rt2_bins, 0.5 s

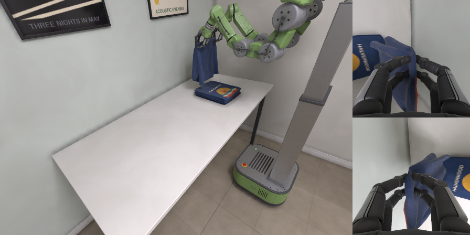R 679 -110 425, 57 0 -82, -82 1 -57, 2, tips 17 -11 145, 18 7 143, -18 8 144, -18 -10 145. L 679 103 426, 57 0 -82, 82 0 57, 2, tips 19 11 145, 18 -7 143, -18 -7 143, -18 11 145. Base. Camera -152 1186 694, 60 -56 -57, -72 -69 -8

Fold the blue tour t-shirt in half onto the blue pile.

0 127 128 128 128 128 128 255 128 128 128 128 128 128 128 128 128 128 128 128 127 128 128 128 128 128 255 128 128 128 128 128 128 128 128 128 128 128 128 128 128 128
